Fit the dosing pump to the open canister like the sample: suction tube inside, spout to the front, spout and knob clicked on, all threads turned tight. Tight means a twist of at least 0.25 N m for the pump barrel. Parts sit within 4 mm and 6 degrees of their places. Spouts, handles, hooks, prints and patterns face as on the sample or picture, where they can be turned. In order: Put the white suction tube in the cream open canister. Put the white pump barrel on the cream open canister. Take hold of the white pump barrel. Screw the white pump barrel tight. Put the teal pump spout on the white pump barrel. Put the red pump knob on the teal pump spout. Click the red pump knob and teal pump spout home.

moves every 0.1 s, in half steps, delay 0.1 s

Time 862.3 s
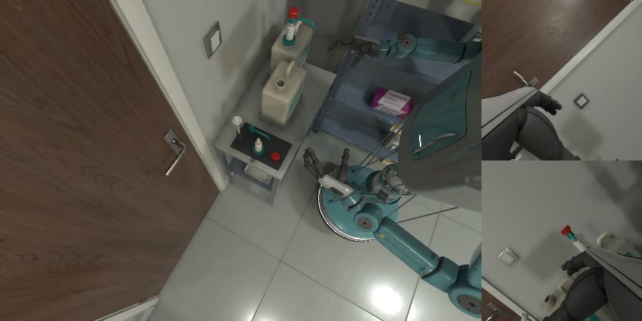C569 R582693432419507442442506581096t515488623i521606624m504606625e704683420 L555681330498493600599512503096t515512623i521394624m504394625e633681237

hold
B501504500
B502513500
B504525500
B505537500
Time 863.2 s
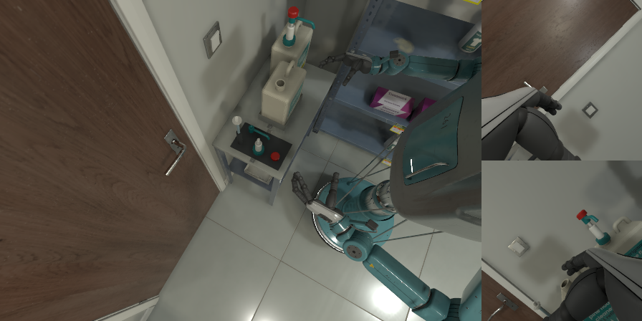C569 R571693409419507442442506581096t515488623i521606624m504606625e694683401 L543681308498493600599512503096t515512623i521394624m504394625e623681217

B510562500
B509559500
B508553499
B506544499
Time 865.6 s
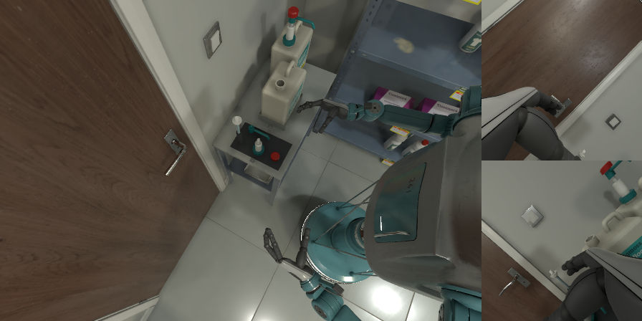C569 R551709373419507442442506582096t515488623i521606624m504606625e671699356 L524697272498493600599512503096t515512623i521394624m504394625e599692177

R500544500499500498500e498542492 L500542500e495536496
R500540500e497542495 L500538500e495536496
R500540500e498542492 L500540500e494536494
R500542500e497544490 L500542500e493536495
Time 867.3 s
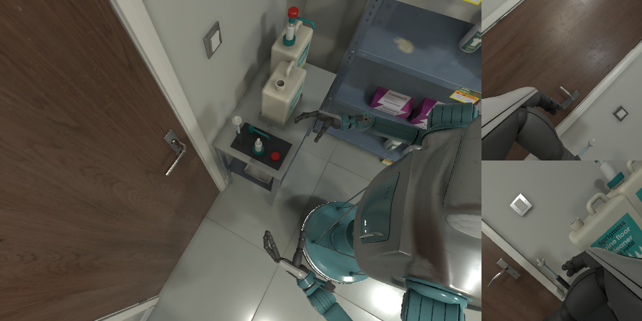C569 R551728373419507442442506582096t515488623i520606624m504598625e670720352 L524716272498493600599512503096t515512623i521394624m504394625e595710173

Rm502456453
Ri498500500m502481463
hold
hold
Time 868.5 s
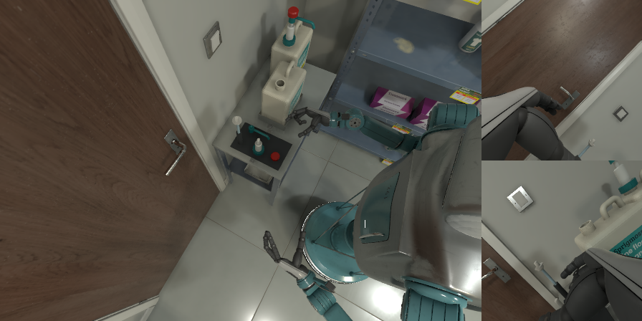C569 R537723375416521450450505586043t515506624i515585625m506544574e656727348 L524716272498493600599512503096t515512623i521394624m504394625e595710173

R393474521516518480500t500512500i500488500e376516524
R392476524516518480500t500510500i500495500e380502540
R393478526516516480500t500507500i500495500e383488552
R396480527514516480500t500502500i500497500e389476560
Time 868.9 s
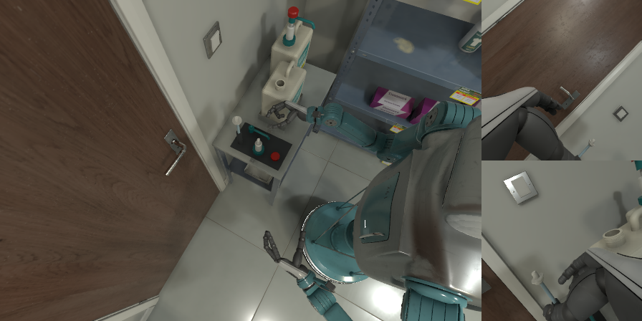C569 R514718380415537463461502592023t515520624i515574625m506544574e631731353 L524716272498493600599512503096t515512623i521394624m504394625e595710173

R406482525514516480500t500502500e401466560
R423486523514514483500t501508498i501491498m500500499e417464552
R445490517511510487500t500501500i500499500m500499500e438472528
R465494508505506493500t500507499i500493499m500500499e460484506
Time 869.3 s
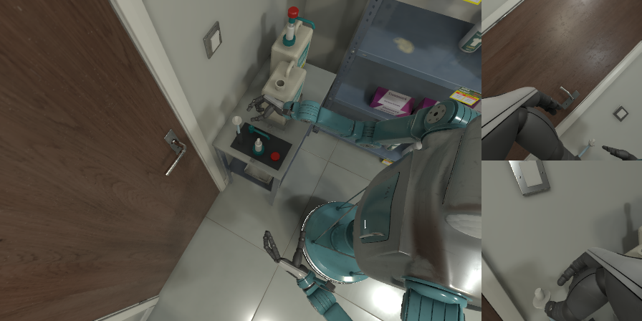C569 R495716386418551476471498596015t516525624i516568624m506544574e609725365 L524716272498493600599512503096t515512623i521394624m504394625e595710173

R483498503t499497501i499503501m500500501
R496500500 L500500500
hold
hold
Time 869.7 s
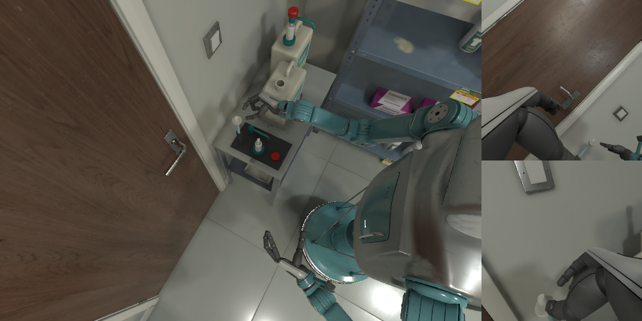C569 R492715387418553478472497596017t515524624i515569625m506543574e604722365 L524716272498493600599512503096t515512623i521394624m504394625e595710173

hold
R491506496502500499500
R480514493e490494506
R468520488e484490509
R464524488t500504500i500497500e479490503
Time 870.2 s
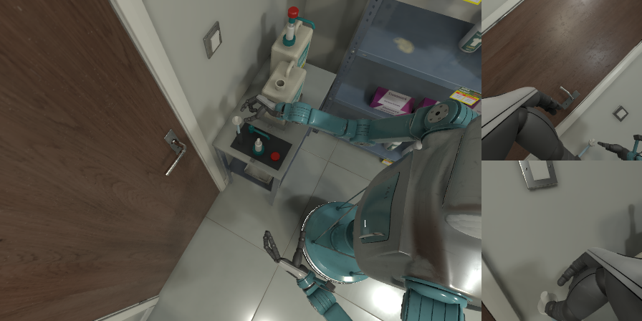C569 R489717386419554479472497596018t515523624i515570625m506544575e603722366 L524716272498493600599512503096t515512623i521394624m504394625e595710173

R466522489t500509500i500492500e479490496
R475516491t500512500i501488500e484492500
R486508496t500504499i500496499m500500499e492496502
Rt500501500i500498500e498500501
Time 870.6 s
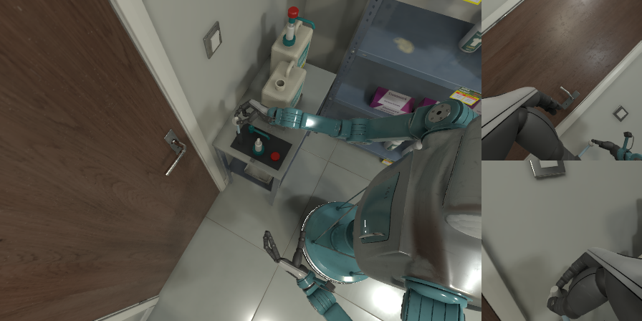C569 R483721383419554478472497596005t515532625i516562626m506544575e599720366 L524716272498493600599512503096t515512623i521394624m504394625e595710173

R500500500t500502499i500497499
Rt501508498i501491498m500500498
R500498500t501513496i502487496m500500497
R500486500500502500500t501513496i502487496m500500497
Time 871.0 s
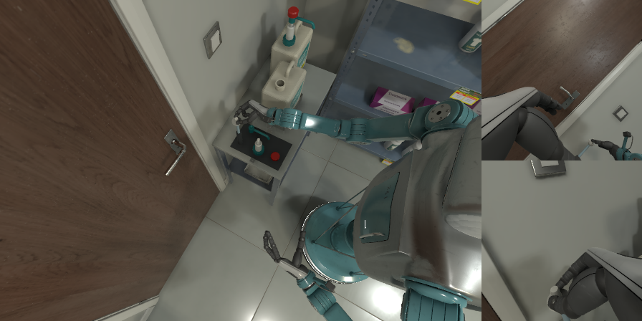C569 R483721383419554479472497596003t515533624i516560625m506544573e598720366 L524716272498493600599512503096t515512623i521394624m504394625e595710173

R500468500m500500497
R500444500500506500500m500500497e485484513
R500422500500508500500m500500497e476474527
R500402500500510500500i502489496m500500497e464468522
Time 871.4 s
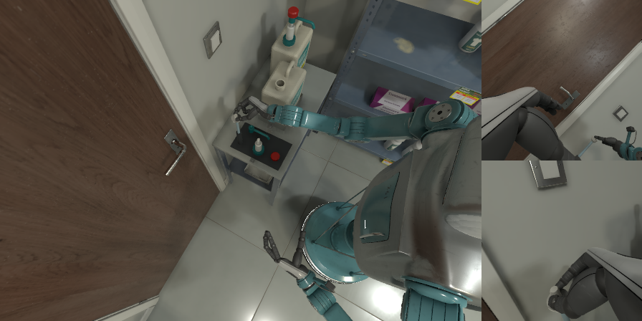C569 R483713384418554481476497597003t515533624i516559625m506544569e596718367 L524716272498493600599512503096t515512623i521394624m504394625e595710173

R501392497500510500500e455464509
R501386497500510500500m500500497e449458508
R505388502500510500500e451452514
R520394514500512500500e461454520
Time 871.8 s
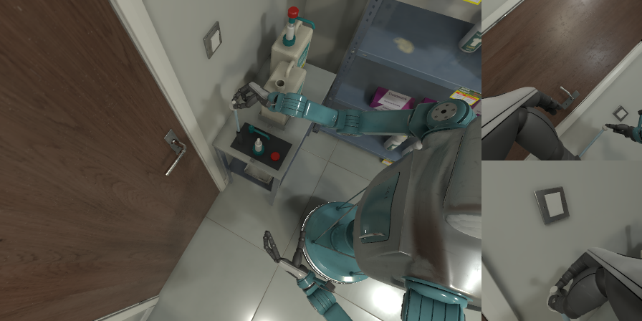C569 R483690384417554487483497598003t515533624i516559625m507544566e588711370 L524716272498493600599512503096t515512623i521394624m504394625e595710173

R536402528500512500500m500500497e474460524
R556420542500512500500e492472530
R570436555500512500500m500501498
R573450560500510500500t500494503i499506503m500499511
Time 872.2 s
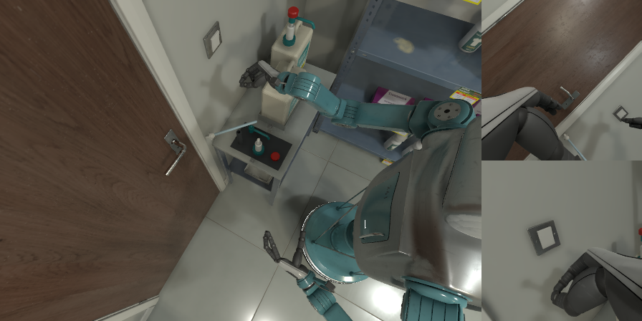C569 R492671391416554495492497600000t515541622i517552623m507544563e582702375 L524716272498493600599512503096t515512623i521394624m504394625e595710173

R548470540t500495502i499505502
R518492515t500494502i499506502
R500500500500502500500t500498501i500502501m500500502
Rt500500501m500501501
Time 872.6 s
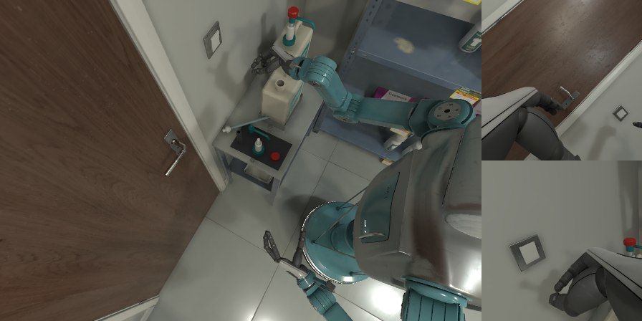C569 R501665398416553497495497600000t515536624i516558625m507543574e584701380 L524716272498493600599512503096t515512623i521394624m504394625e595710173

Rt500501500i500499500
R500500500
hold
hold
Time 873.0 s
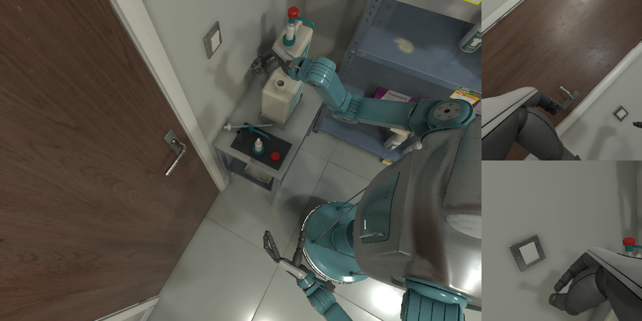C569 R500665398415553498496497600000t515536624i516557625m507544575e584701380 L524716272498493600599512503096t515512623i521394624m504394625e595710173

hold
hold
B501501500
B505507500
B513519500
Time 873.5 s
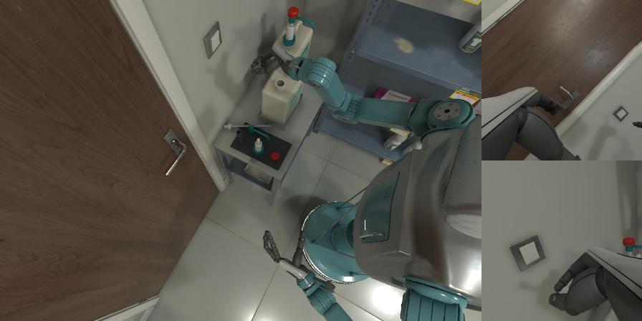C569 R500665397415553498496497600000t515536624i516557625m507544575e584701380 L524716272498493600599512503096t515512623i521394624m504394625e595710173

B523531500
B529540500
B531543500
B530541500
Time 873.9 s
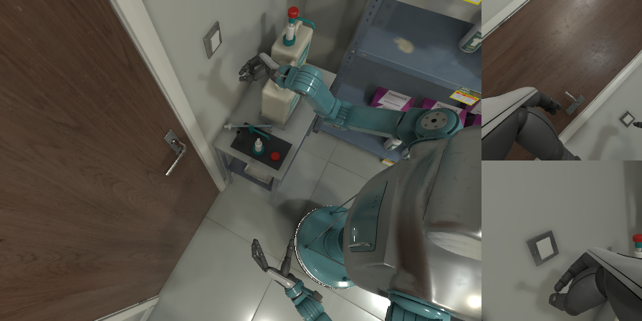C569 R488665389415553498496497600000t515536624i516557625m507544575e572701372 L512716263498493600599512503096t515512623i521394624m504394625e583710165

B525534500
B517523500
B507510500
hold
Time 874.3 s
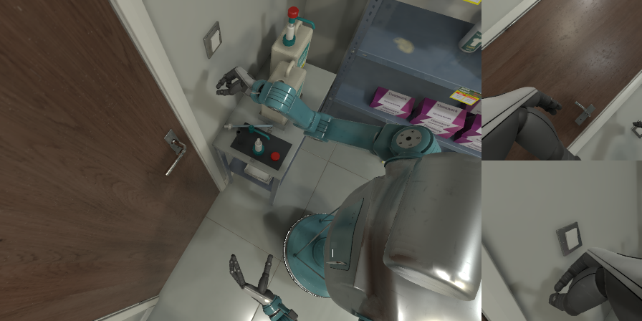C569 R472666378416554498496497600000t515536624i516557625m507544575e556701361 L495717252498493600599512503096t515512623i521394624m504394625e567710154

hold
hold
hold
hold
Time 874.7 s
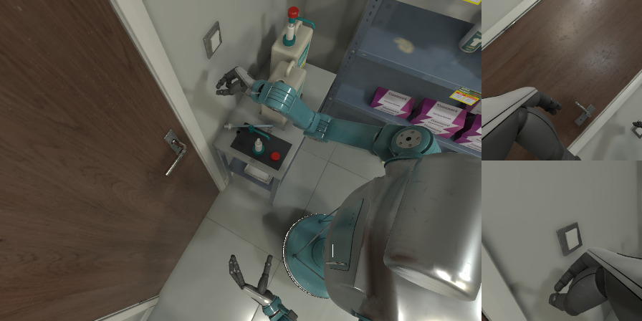C569 R472665378415553498496497600000t515536624i516557625m507544575e556701361 L496716253498493600599512503096t515512623i521394624m504394625e567710154

hold
hold
hold
R500504500 L500502500
R498514501e489522481 L500512500e496508497
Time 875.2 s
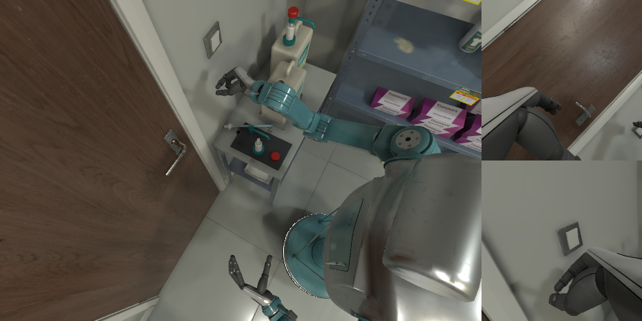C569 R472665378415553498496497600000t515536624i516557625m507544575e556701361 L496716253498493600599512503096t515512623i521394624m504394625e567710154

R498528501e479542466 L500528500e491520496
R497542499e474556462 L498542501e490530494
R498550501e478562464 L498550501e489534497
R498556501e480564465 L500554500499500498500e489536497
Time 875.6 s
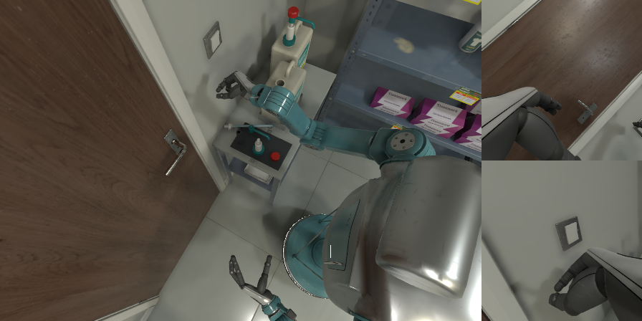C569 R472671378416554498495497600000t515536624i516557625m507544575e553709355 L496722253498493600599512503096t515512623i521394624m504394625e566713154

R498550501e481558474 L500550500e492536498
R498548501499500498500e481554479 L500546500e492536498
R500544500e480550481 L500542500e492536498
R500542500e480550481 L500542500e492534498
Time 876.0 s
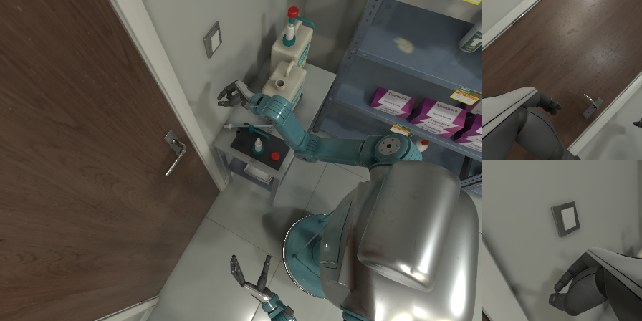C569 R472682379416554498496497600000t515536624i516557625m507544575e549721349 L496733253498493600599511503096t515512623i521394624m504394625e564721153

R500540500e481548483 L500540500e492534498
R500540500e480548481 L500542500e492534498
R500542500e480548481 L500542500e492534498
R500538500e478546481 L500540500e492532498
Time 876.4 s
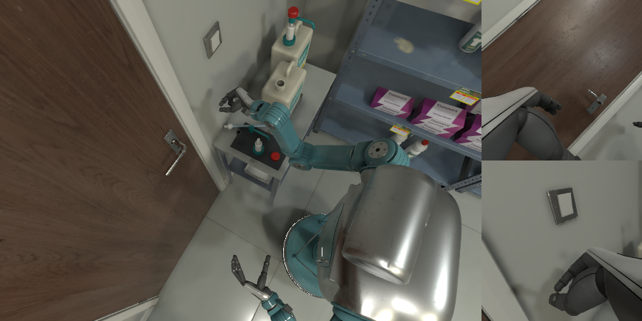C569 R472691379416554498495497600000t515536624i516557625m507544575e545732345 L496742253498493600599511503096t515512623i521394624m504394625e562728153

R502538499e477546476 L500538500e492532498
R502534499e474542474 L500534500501500502500e491530496
R502524499501500502500e467534475 L500524500e493526495
R502506499e473516476 L502512499e494514494
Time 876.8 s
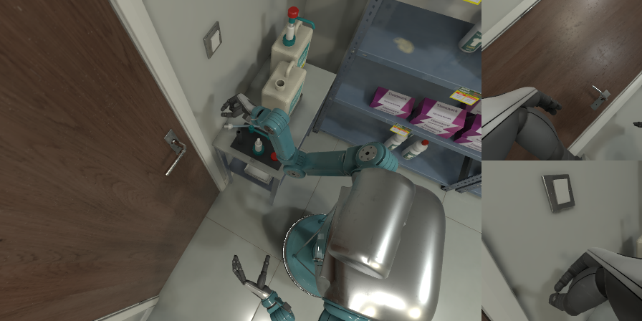C569 R472700378416554497495497600000t515536624i516557625m507544575e540742340 L496750253498493600599512503096t515512623i521394624m504394625e560735152

Re486502483 L502502499
hold
R502504499
hold
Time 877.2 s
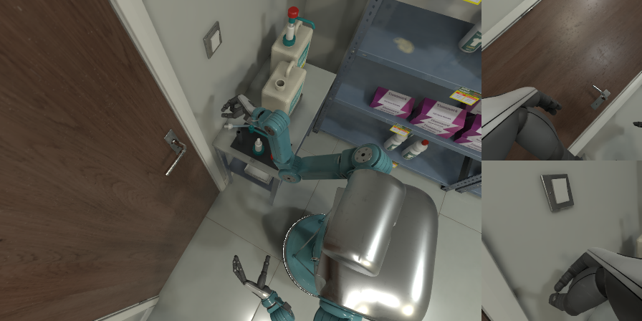C569 R472700378415553498495497600000t515536624i516557625m507544575e536743337 L496751252498493600599512503096t515512623i521394624m504394625e560737151

Rt500498500i500503500
R499508503502502495500t500492500i499508500
R497520506505506488500t500488500i499512500e510504517
R493540513508510477500e518508540
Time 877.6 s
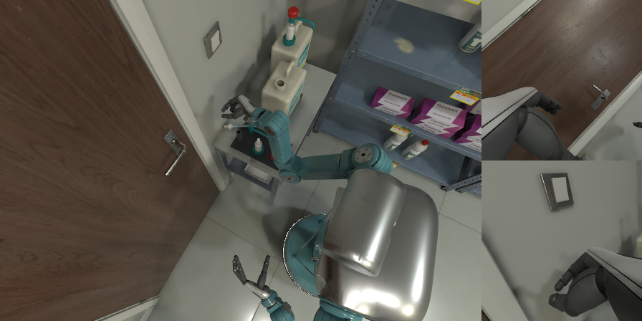C569 R472701378416554498496497600002t515534624i516560625m507544575e536743337 L496751253498493600599512503096t515512623i521394624m504394625e560737151

R490558519510514469500e525506557
R489574525513516463500t500498500e525506548
R488586527516516459500e520508528
R486594528515514457500e515508514
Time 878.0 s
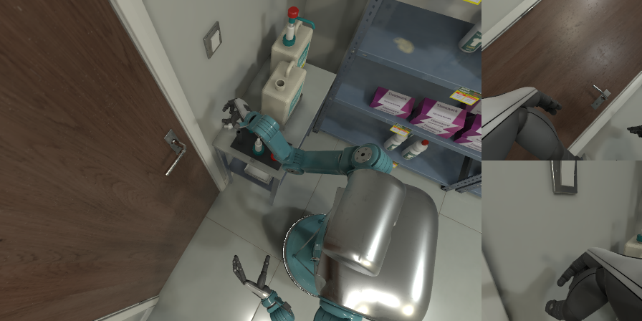C569 R471712383430570511504489599017t515524624i515569625m507544575e541745346 L496751253498493600599512503096t515512623i521394624m504394625e560737151

R484594529515514457500
R484594529518514458500
R484596529518512458500
R484596529517510456500
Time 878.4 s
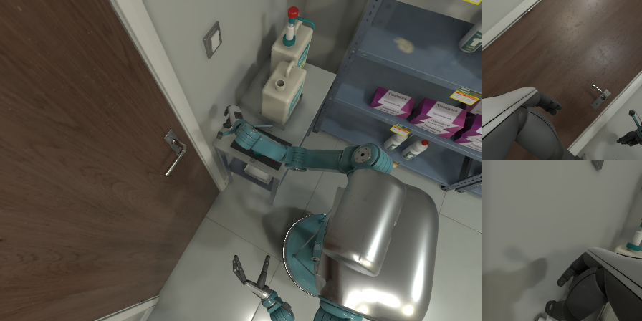C569 R469733389457586526509475596017t515524624i515569625m507544575e543746349 L496751253498493600599512503096t515512623i521394624m504394625e560737151

R484594529517508456500
R485586527516506459500
R488578523515506462500
R489558518512504473500
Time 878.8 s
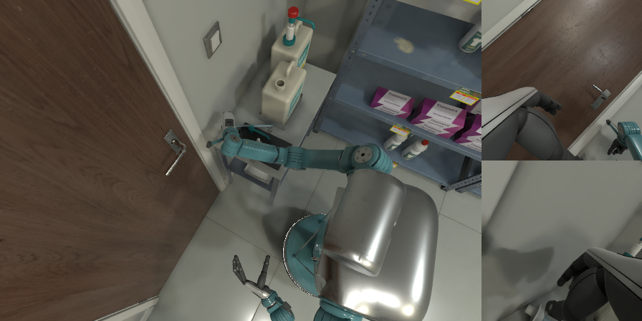C569 R467753396487591539505461592017t515524624i515569625m507544575e541744349 L496751253498493600599512503096t515512623i521394624m504394625e560737151

R492540511508502482500
R497522506504500491500
hold
hold
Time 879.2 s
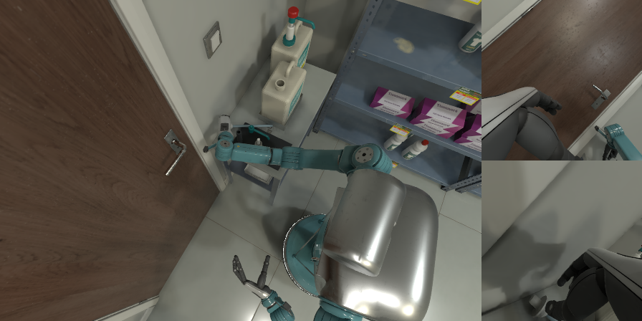C569 R466762399502589546500454589017t515524624i515569625m507544575e538741348 L496751253498493600599512503096t515512623i521394624m504394625e560737151

hold
R497510504t500501500
R494520506t500505499i500495499m500500499
R491532508t500502500i500498500
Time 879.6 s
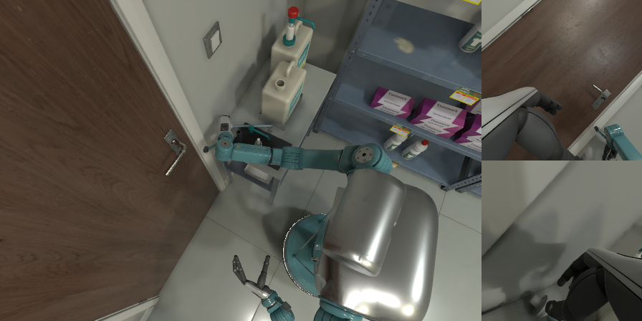C569 R466763399502589546500454589017t515524624i515569625m507544575e538741348 L496751253498493600599512503096t515512623i521394624m504394625e560737151

R490540510t500504499i500496499
R492540514t501509498i501492498m500500497
R496536514t500501500i500499500m499500500
R499528510t501505499i501495499m500500499
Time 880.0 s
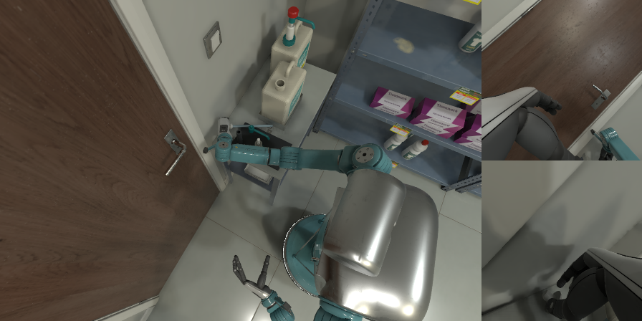C569 R464771402502589546500454589009t515529623i516564624m507544573e536739347 L496751253498493600599512503096t515512623i521394624m504394625e560737151

R499520507t499494502i499505502m500500502
R500510504
Ri499505501
hold
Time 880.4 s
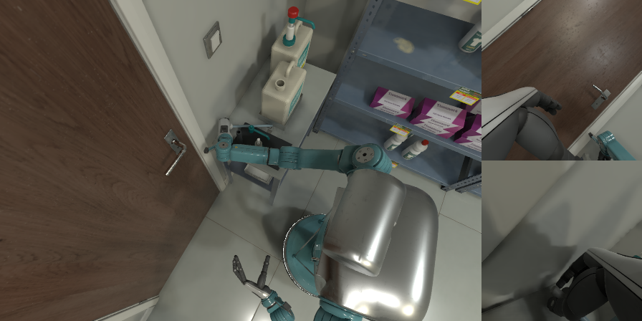C569 R464775404502589546500454589011t515528624i515565625m507544574e535739347 L496751253498493600599512503096t515512623i521394624m504394625e560737151

Rt500504500i500496500
Rt500507500i500495500
Ri500495500
Rt500506500i500494500
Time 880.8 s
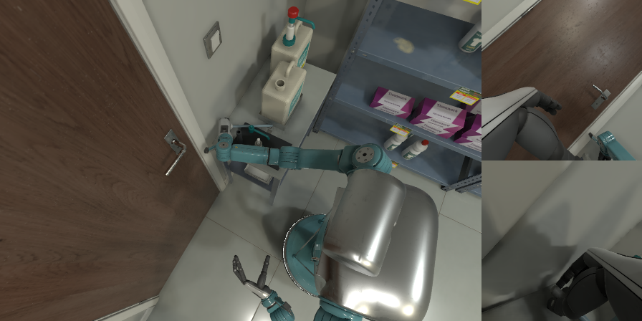C569 R464775404502589546500454589007t515531625i515563626m507544574e536739347 L496751253498493600599512503096t515512623i521394624m504394625e560737151

Rt500504500i500495500
Rt501506498i501494498
Rt501512496i502489496m500500497
Rt502517494i503484494
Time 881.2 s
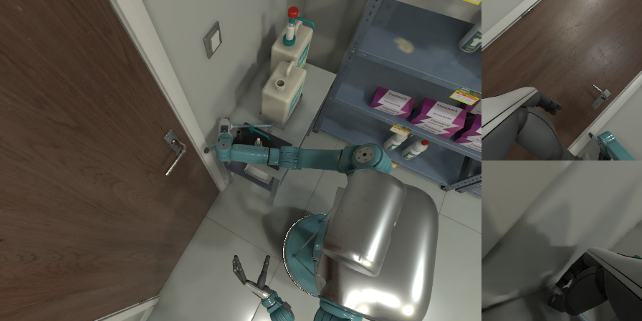C569 R464775404502589546500454589003t515534625i515561626m507544574e536739347 L496751253498493600599512503096t515512623i521394624m504394625e560737151

Rm500500497
Rt502517494i503483494m500500497
Rm500500497
Rm500500497
hold
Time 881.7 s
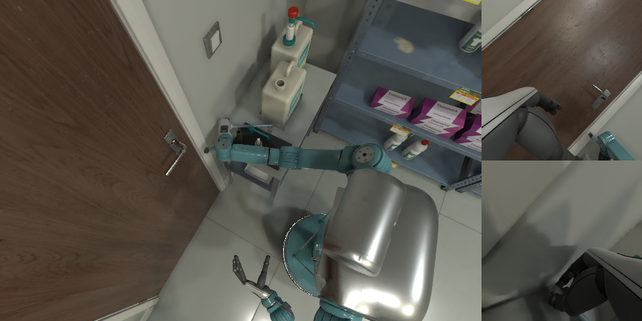C569 R464775404502589546500454589002t516535624i516560625m507544569e536739347 L496751253498493600599512503096t515512623i521394624m504394625e560737151

Rm500500497
R500492500
R502480499
R503464498499500498500m500500497
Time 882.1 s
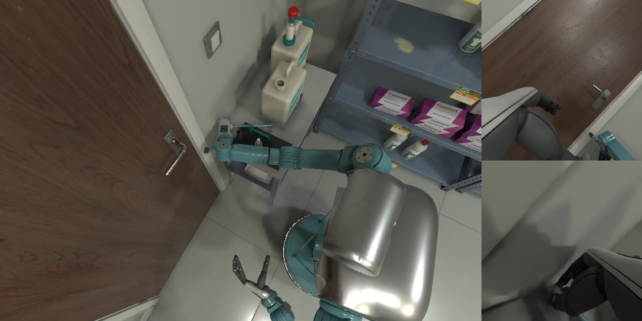C569 R464774404502589546500454589002t516535624i516560625m507544566e536739347 L496751253498493600599512503096t515512623i521394624m504394625e560737151

R505452497
R506442499500500500500e506498515
R508436498499502503500e504496516
R508434498498504505500
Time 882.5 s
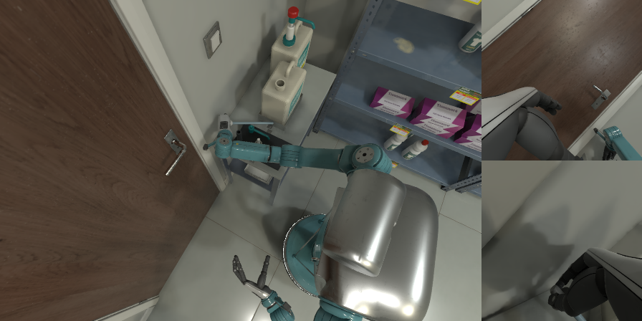C569 R465763403502589545500455589002t516535624i516560625m507544564e537739349 L496751253498493600599512503096t515512623i521394624m504394625e560737151

R507434496498508508500
R509434500498512513500
R512432498496514518500
R518430499497518523500
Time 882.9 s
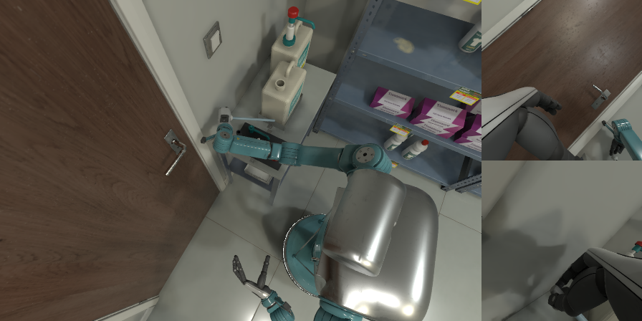C569 R467749402498590544509457590002t516535624i517560625m507544563e536737351 L496751253498493600599512503096t515512623i521394624m504394625e560737151

R521428500496522525500
R526428501496524530500
R531426503497524531500
R536426503500524532500
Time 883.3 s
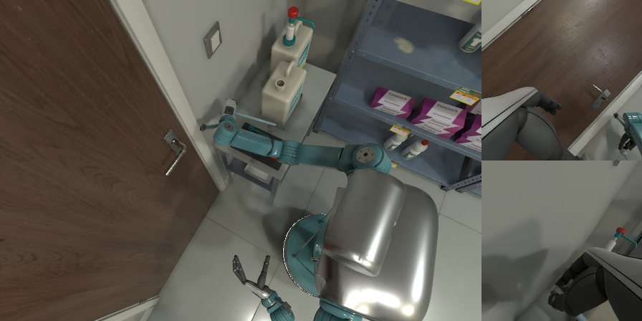C569 R471734402486590542532464588002t516535624i517560625m507544563e534735351 L496751253498493600599512503096t515512623i521394624m504394625e560737151

R536424503502524531500e495488512
R535426501503522530500e495486512
R536426503505522529500e492486502
R536426503508522530500e487486489
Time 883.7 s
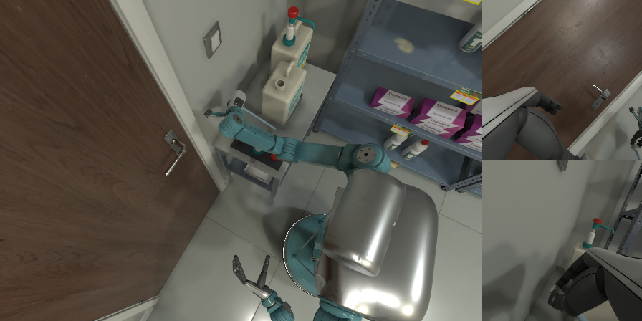C569 R478718403472584547553473580002t516535624i517560625m507544563e533733353 L496751253498493600599512503096t515512623i521394624m504394625e560737151

R535428501509522529500e484486484
R535428501509520529500e483484486
R535426501512520530500e486482492
R535428501514520529500e486480496
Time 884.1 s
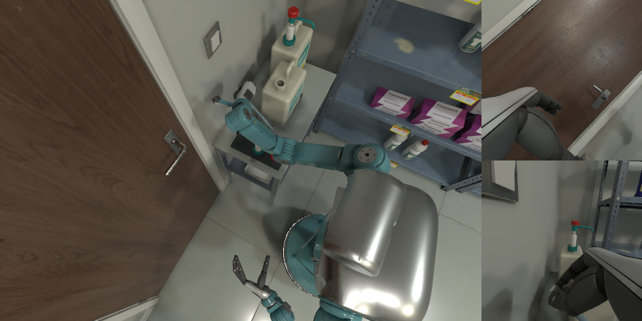C569 R486702404462573556569482570002t516535624i517560625m507544563e530729351 L496751253498493600599512503096t515512623i521394624m504394625e560737151

R535428501516520528500e487478498
R535428501516520525500e484480488
R534428499520520523500e483478486
R531430498522518522500
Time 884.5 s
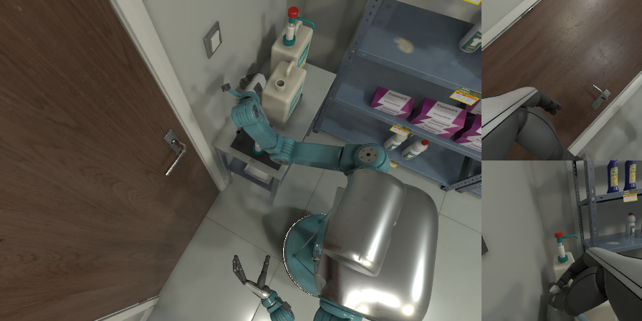C569 R493686404458558570582490557002t516535624i517560625m507544563e527725349 L496751253498493600599512503096t515512623i521394624m504394625e560737151

R532428500522518522500
R533428502523518521500
R531430503525518520500
R532434505524518519500
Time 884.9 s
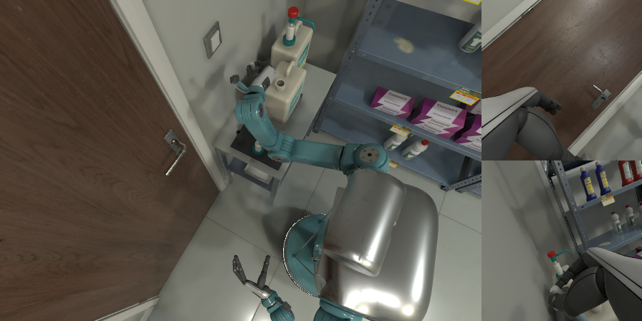C569 R500670405460539583589496545002t516535624i517560625m507544563e525720350 L496751253498493600599512503096t515512623i521394624m504394625e560737151

R536438507526516518500
R543448515527516515500
R547462522525514511500
R550476527520512507500
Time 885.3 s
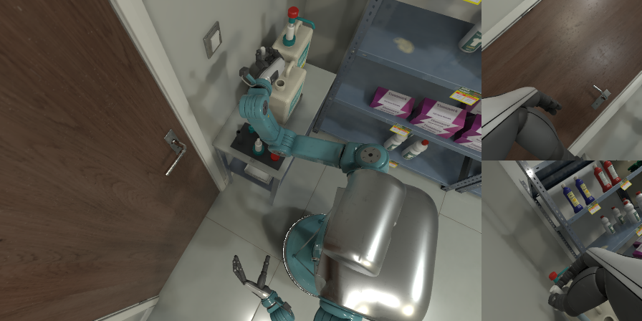C569 R509657408468518593594499533002t516535624i517560625m507544563e526717354 L496751252498493600599512503096t515512623i521394624m504394625e560737151

R551486529516510505500e527514540
R549492530512506505500
R547494531508504502500
R543496528e514512513
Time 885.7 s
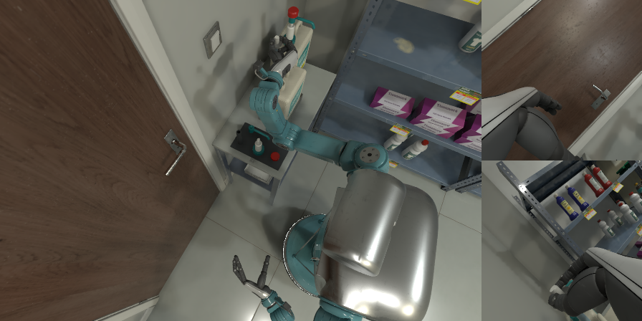C569 R519653414472506596596500528002t516535624i517560625m507544563e531719362 L496751253498493600599512503096t515512623i521394624m504394625e560737151

R538500527503502501500e505512497
R526508518e503514494
R514512508
R504510503
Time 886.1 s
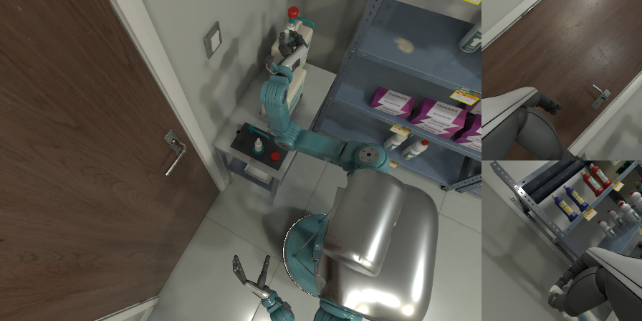C569 R526654418473505596596500527001t516535624i517560625m507544563e533722363 L496751253498493600599512503096t515512623i521394624m504394625e560737151

hold
R500500500
hold
R500500500498500501500
hold
